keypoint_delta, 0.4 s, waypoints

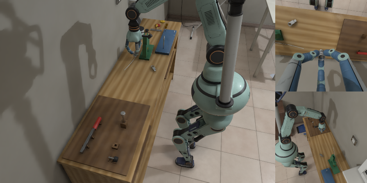R -31 740 1098, 0 100 -1, -65 -1 -76, 16, tips 0 -14 146, 14 8 146, -15 9 146. Base. Camera 1018, -1 70 72, 100 2 0

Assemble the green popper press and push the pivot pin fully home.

R531491648488500493513500512t500507497i490493495m510495495 B500500500
